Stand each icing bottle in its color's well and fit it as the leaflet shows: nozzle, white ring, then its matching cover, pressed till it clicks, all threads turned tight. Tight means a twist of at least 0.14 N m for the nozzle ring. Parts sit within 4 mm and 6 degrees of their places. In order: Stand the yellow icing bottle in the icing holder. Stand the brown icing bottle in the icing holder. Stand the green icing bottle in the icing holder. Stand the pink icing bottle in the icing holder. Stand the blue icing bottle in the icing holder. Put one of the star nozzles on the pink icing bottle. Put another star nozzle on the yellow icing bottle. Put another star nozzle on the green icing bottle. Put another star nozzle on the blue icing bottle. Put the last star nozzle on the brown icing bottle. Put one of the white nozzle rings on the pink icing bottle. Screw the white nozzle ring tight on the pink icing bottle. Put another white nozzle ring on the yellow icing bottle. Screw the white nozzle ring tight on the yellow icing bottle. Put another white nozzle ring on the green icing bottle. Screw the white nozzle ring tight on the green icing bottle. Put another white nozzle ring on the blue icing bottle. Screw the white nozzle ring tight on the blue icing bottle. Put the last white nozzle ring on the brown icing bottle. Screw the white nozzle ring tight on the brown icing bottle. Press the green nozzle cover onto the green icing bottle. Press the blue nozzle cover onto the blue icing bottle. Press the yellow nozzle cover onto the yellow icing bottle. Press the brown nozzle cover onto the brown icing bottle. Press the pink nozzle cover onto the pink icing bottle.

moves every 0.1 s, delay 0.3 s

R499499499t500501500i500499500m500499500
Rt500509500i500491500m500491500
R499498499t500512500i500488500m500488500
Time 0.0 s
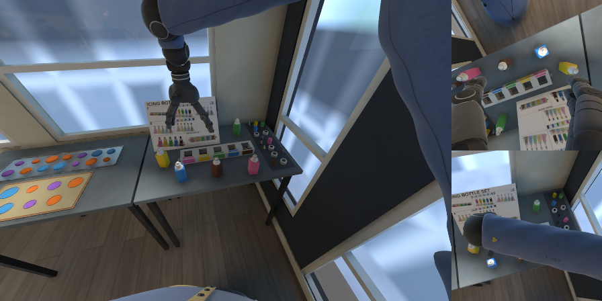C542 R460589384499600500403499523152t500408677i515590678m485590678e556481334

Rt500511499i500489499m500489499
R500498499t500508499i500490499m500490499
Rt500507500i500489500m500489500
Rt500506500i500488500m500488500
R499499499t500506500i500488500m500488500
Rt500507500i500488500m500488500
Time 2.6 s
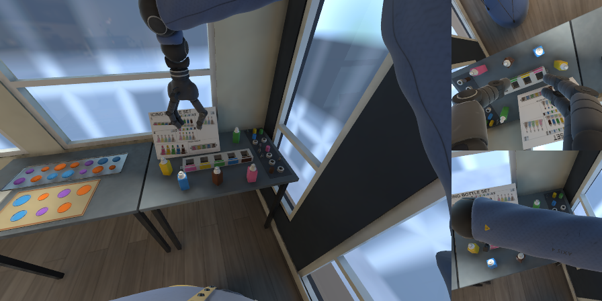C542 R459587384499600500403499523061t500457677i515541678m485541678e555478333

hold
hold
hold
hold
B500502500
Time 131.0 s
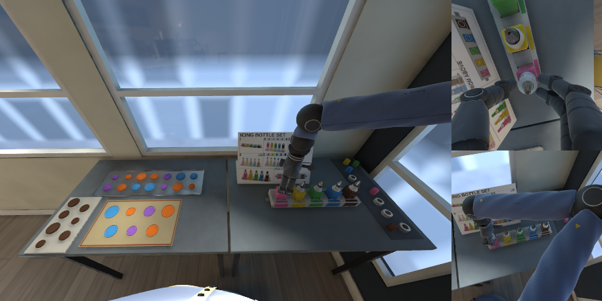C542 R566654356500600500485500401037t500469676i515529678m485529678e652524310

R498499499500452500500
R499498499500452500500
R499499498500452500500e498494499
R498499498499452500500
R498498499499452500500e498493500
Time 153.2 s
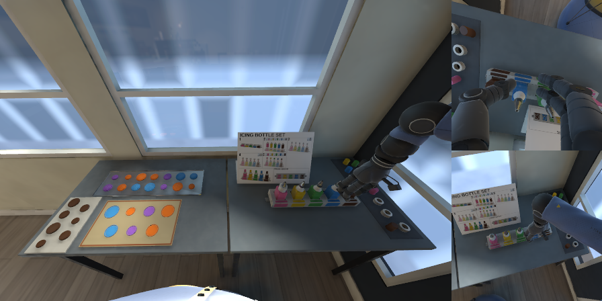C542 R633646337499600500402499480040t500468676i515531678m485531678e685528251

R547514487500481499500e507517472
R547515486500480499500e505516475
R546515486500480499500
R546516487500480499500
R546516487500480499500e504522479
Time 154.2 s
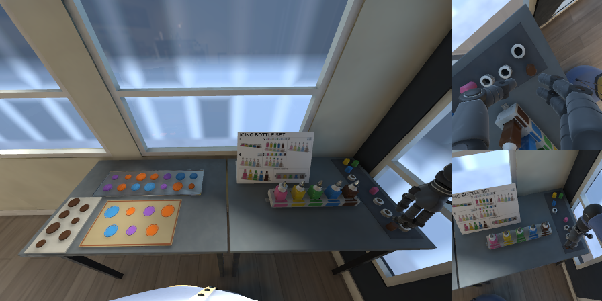C542 R688665322499600499445499417040t500468676i515531678m485531678e692548220

R511506497500494499500e501509500
R504504498500497499500e500503502
R500500499
R499498499
hold
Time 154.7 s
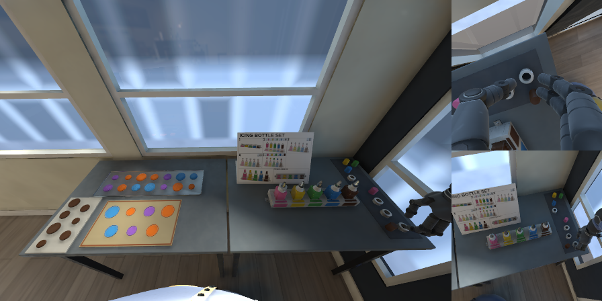C542 R700672319500600500460499408040t500468676i515531678m485531678e692553217

hold
R498506500
R497513500
R498517500
R498517500e501508504
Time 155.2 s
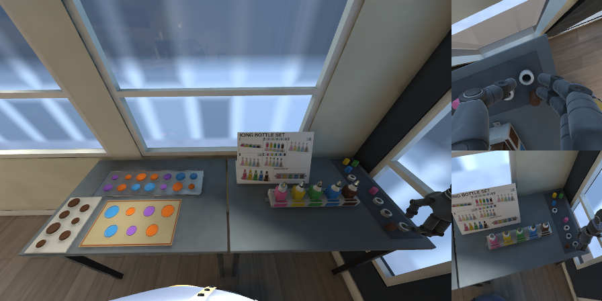C542 R700673319500600500460500408040t500468676i515531678m485531678e692553218

R498513499
R499509499
R499504500
hold
R499499499
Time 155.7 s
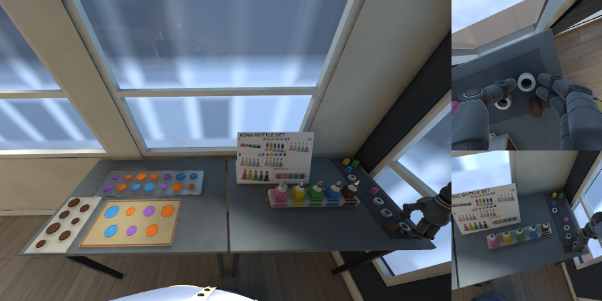C542 R699682319500600500460500408040t500468676i515531678m485531678e692555220

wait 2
Rt500504500i500496500m500495500
Rt500505500i500495500
Ri500495500m500495500
Rt500505500i500495500m500495500
Rt500502500i500499500m500499500
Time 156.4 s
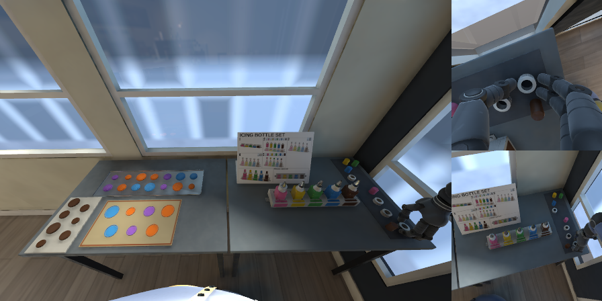C542 R699682319500600500460500408037t500470676i515529678m485529678e692555220

Rt500514496i500490497m500489497
Rt500527488i500479492m500479492
Rt500534482i500472488m500473488
R499497500t500530485i500474490m500475490
R499491500t500529487
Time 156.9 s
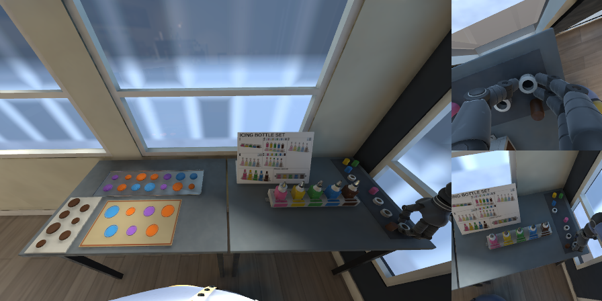C542 R699682319500600500460500408025t500476676i515524678m485523678e692555220

R498484500500499500500t500528487
R493475500500493500500
R487469503500486500500
R475467507500478500500
R463469511499471501500
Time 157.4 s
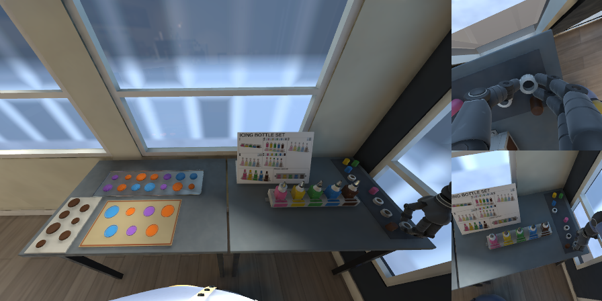C542 R698677319500600500465500406023t500477675i515524677m485523677e692555218

R456473514499467501500t500527488m500476491e499489518
R453476515500467500500e499488518
R453478515500467500500e498486521
R452480514499467501500
R452481515499467501500t500527488i500476491
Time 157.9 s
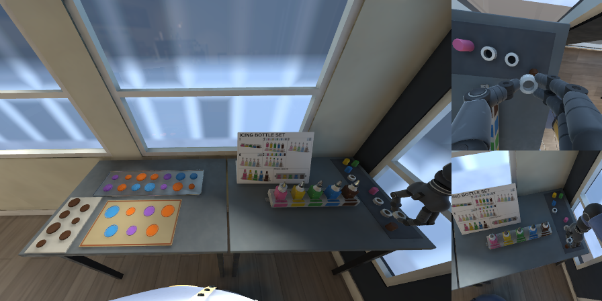C542 R682663325500600500511500401023t500477675i515524677m485523677e692551221

R451482515500467501500
R451484514500468501500
R451484515499468501500t500526489m500477491e494484531
R451485515499467501500e492483534
R451485515500467501500e490484534
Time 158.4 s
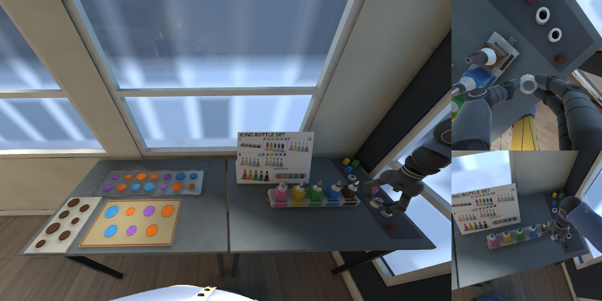C542 R656652333501600500568500427023t500477675i515524677m485523677e691544234

R450486515500467501500t500526489i500477492m500478492
R450486515500467501500e487484536
R450487515500468501500t500525489i500478492m500479492e482473538
R450488515500468501500e479471539
R450488515500467501500t500524490m500480492e479479538
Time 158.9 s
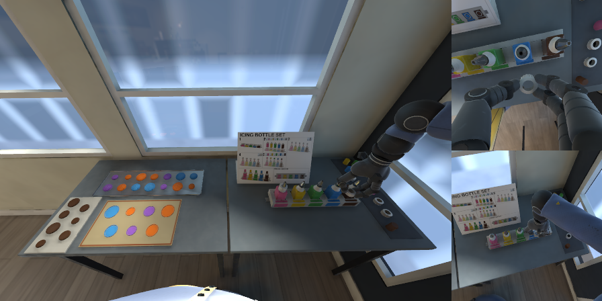C542 R629645342501600500598499482023t500477675i515524678m485522677e686534253

R450490515500467501500i500479492e479487538
R452493515500469501500t500523490e478489537
R455496513500471501500
R464499510500477501500
R474502507500484501500
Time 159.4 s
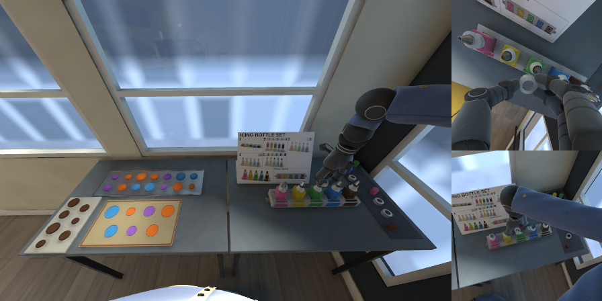C542 R602640351501600500590499543024t500477675i515524678m485522677e674520276

R486503503500490501500
R494502501500495500500
hold
hold
R499499499
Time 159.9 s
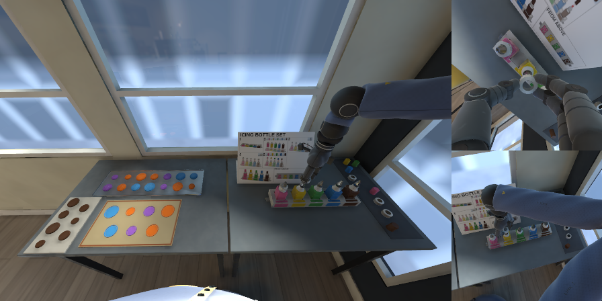C542 R588640355500600500570500571024t500477675i515524678m485522677e665517290

hold
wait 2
R498507499502500499500
R498515499504500499500
R498519499503500499500e502510503
R499519499
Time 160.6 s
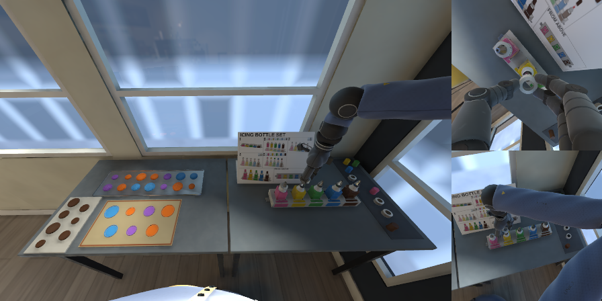C542 R588642356501600501570499571024t500477675i515524678m485522677e665518292

R498516499
R499512499
R499506499
R499503499
hold
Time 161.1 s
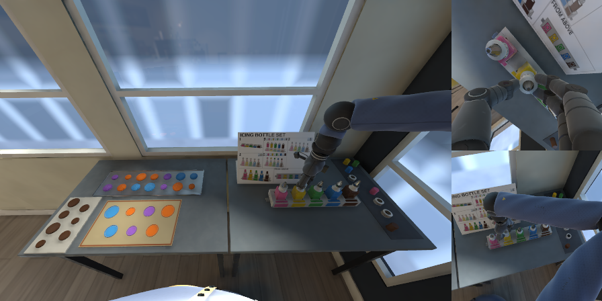C542 R588652355502600503570497571024t500477675i515524678m485522677e665523294

hold
R498500501500519500500t500524490i500478492m500479493
R498500501501539500500e498506504
R498500501501546499500
R498501501500547499500
